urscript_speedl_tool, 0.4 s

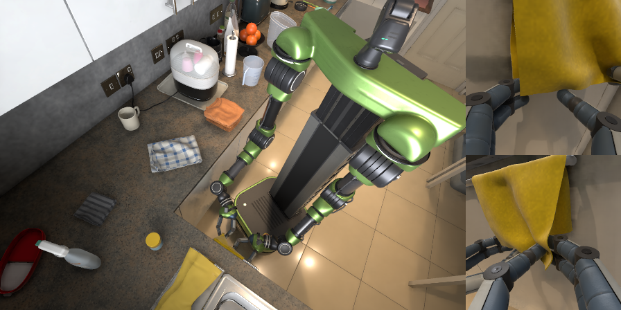R 55 1130 265, -16 16 -97, -98 7 18, 0, tips 0 -4 145, 12 3 147, -12 5 147. L 117 1167 189, -87 7 -49, -49 -4 87, 34, tips 0 26 145, 12 -25 147, -12 -25 147. Base. Camera 1903, 7 84 54, 100 -9 0

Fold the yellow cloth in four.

speedl(in_tool([0.000, 0.000, 0.000, 0.00, 0.00, 0.00]), a=5) # right
rq_move(255) # right
set_thumb([0.000, 0.000, 0.000]) # right
set_index([0.000, 0.000, 0.000]) # right
set_middle([0.000, 0.000, 0.000]) # right
speedl(in_tool([0.032, 0.008, -0.019, 0.00, -0.09, -0.05]), a=5) # left
rq_move(186) # left
set_thumb([0.000, 0.000, 0.000]) # left
set_index([0.000, 0.000, 0.000]) # left
set_middle([0.000, 0.000, 0.000]) # left
set_base([0.000, 0.000, 0.000])
